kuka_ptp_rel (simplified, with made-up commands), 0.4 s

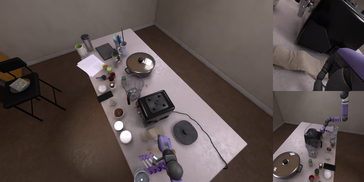R joints 72 -21 112 -56 -47 8, 257 -191 35, 13 3 -99, 91 -39 11, 0, tips 18 40 104, 20 52 102, 7 32 73, -8 29 66, -17 31 59. Torso joints 568. Base. Camera 263 -24 841, 47 -18 -86, -36 -93 0

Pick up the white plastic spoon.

PTP_REL {A1 -1.02, A2 -0.04, A3 -4.82, A4 4.86, A5 3.02, A6 -5.41}
GRIP(0.1)
